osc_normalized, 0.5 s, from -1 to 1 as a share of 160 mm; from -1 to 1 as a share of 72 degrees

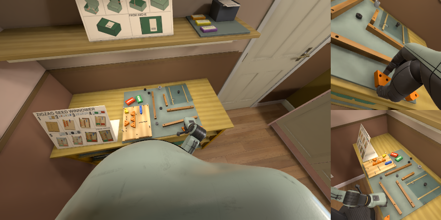R 368 -289 43, 0 0 -100, 93 -36 0, 17, tips 19 29 149, 20 78 150, 8 52 89, -13 48 78. Base. Head -20 57. Camera 96 -24 830, 52 -19 -84, -34 -94 0

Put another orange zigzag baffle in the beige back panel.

[0.157, 0.434, 0.395, -0.002, 0.004, 0.238, 0.98, 0.008, 0.036, -0.007, 0.006, -0.018, -0.001, 0.001, 0.001, -0.028, 0.000, 0.000, -0.023, 0.000, 0.000, 0.000, 0.000, 0.000]
